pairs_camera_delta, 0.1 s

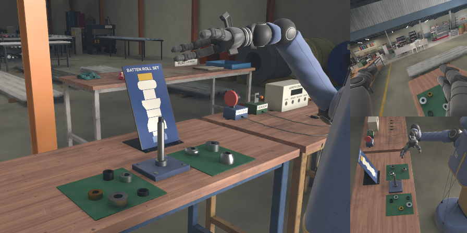R 48 -211 1038, -87 21 -45, -42 15 89, 149, tips 0 -87 177, 15 85 179, -15 85 179. Base. Camera 508, 1 -97 -25

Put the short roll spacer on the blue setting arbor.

position x=-7 y=+19 z=+1 rotation rx=-5.8 ry=+3.4 rz=-7.2 grip=-17 thumb thumb_x=+0 thumb_y=+10 thumb_z=-1 index index_x=+0 index_y=-10 index_z=-1 middle middle_x=+0 middle_y=-10 middle_z=-1
